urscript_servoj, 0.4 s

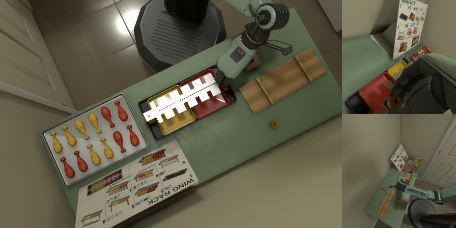R joints -57 6 107 -38 -106 72, 418 299 1016, 0 0 -100, 88 -48 0, 21, tips 20 35 149, 31 77 150, 8 74 150, -13 52 67. Torso joints 833. Base. Camera 720 199 2028, -11 -5 -99, -31 95 -1
servoj([-0.9950, 0.0970, 1.8759, -0.6716, -1.8416, 1.2617])
rq_move(207)
set_thumb([0.020, 0.035, 0.149])
set_index([0.031, 0.077, 0.150])
set_middle([0.008, 0.074, 0.150])
set_ring([-0.013, 0.052, 0.067])
set_torso([0.833])
set_base([0.000, 0.000, 0.0000])

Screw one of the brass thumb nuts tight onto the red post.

servoj([-0.9855, 0.0662, 1.9131, -0.6415, -1.7671, 1.1489])
rq_move(210)
set_thumb([0.020, 0.034, 0.149])
set_index([0.031, 0.077, 0.149])
set_middle([0.008, 0.075, 0.150])
set_base([0.000, 0.000, 0.0002])
